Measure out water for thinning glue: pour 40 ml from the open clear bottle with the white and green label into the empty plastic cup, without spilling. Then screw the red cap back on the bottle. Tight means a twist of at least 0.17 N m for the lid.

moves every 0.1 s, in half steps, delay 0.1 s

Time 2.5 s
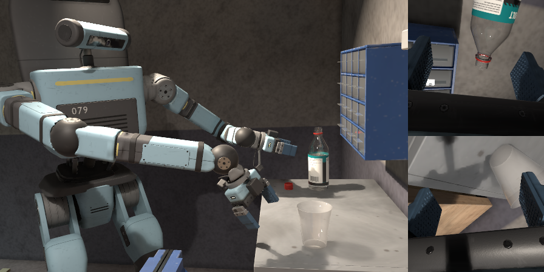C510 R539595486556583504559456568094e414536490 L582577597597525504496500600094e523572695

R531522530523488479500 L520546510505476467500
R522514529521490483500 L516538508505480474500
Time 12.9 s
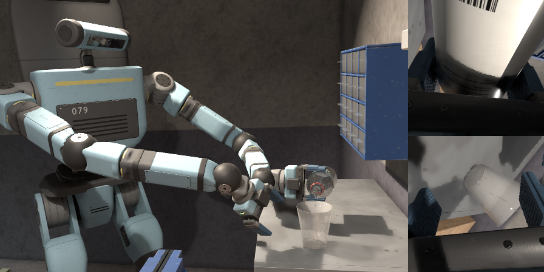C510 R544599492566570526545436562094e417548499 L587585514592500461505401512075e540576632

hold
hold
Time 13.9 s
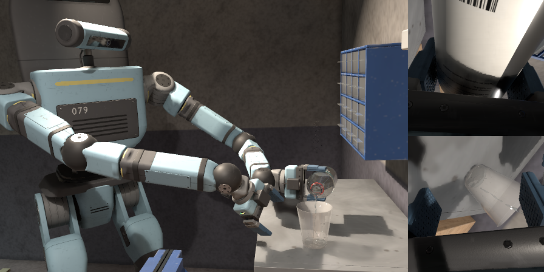C510 R544599492566570526545436562094e417548499 L587585514592500461505401512075e540576632

hold
hold
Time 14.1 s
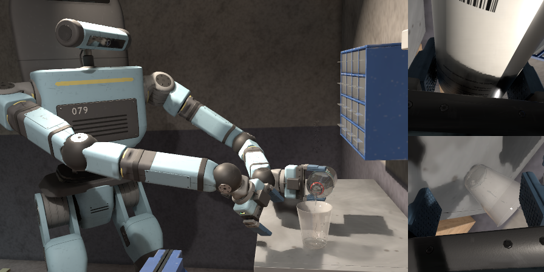C510 R544599492566570526545436562094e417548499 L587585514592500461505401512075e540576632

hold
hold
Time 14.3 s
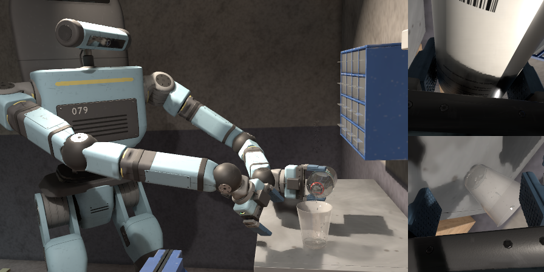C510 R544599492566570526545436562094e417548499 L587585514592500461505401512075e540576632

hold
hold
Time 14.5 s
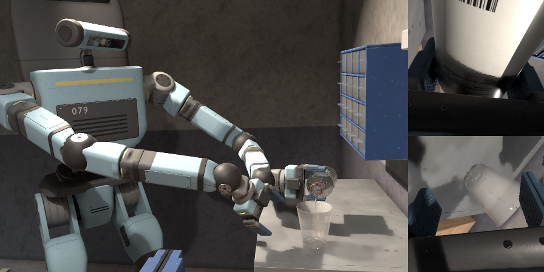C510 R544599492566570526545436562094e417548499 L587585515592500461505401512075e540576632

hold
hold
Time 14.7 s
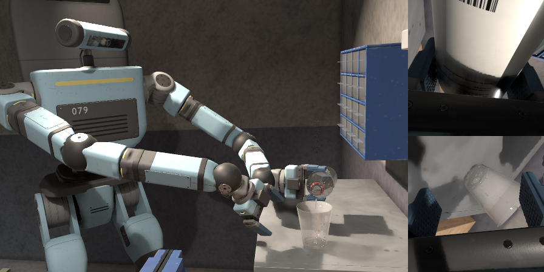C510 R544599492566570526545436562094e417548499 L587585515592500461505401512075e540576632

hold
L498496499503500499500
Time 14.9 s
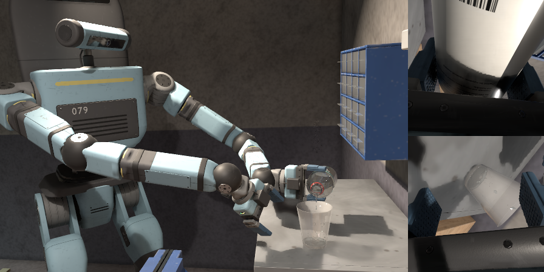C510 R544599492566570526545436562094e417548499 L587585514592500461505401512075e540576632

hold
hold
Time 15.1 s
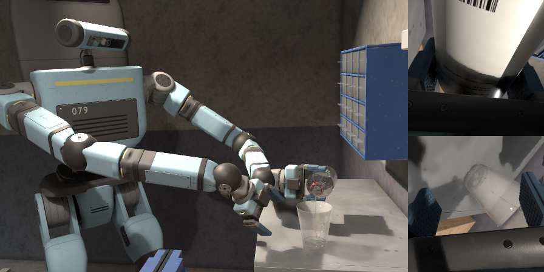C510 R544599492566570526545436562094e417548499 L587585514592501461505401511075e540576632

L499496502
hold
